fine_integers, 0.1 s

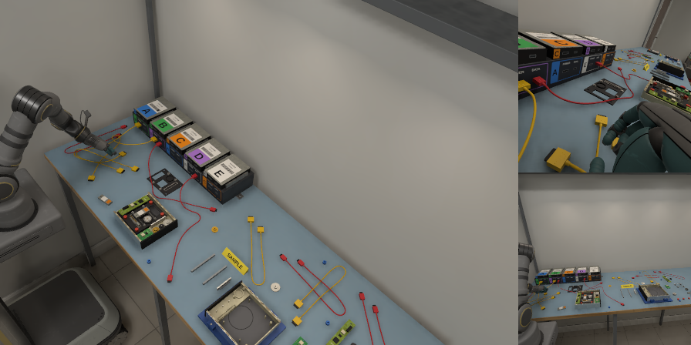R 465 91 50, 48 3 -88, 14 -99 4, 10, tips 14 23 91, 15 54 92, 5 37 62. Base. Camera -26 -1078 1203, 54 45 -72, 71 -70 10
46463,9057,5007,30274,2303,7807,957,1422,2330,9061,1464,5440,9151,528,3655,6250,0,0,0

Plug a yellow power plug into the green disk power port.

46553,9045,4881,30273,2295,7792,811,1436,2456,8999,1494,5420,9125,528,3655,6167,11,0,0
